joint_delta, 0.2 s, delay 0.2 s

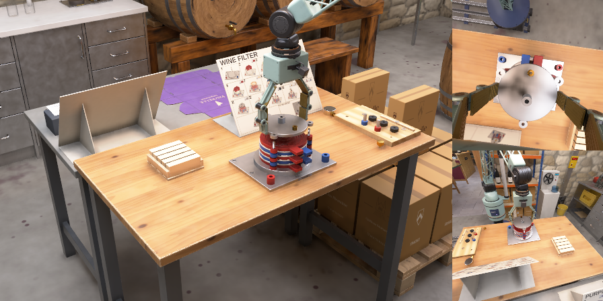R joints -24 32 96 0 53 25, 743 320 134, 0 0 -100, 1 100 0, 155. Torso joints 40. Camera -432 1355 899, 72 -49 -48, -57 -82 -2

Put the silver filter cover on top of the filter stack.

R500510513500475500485
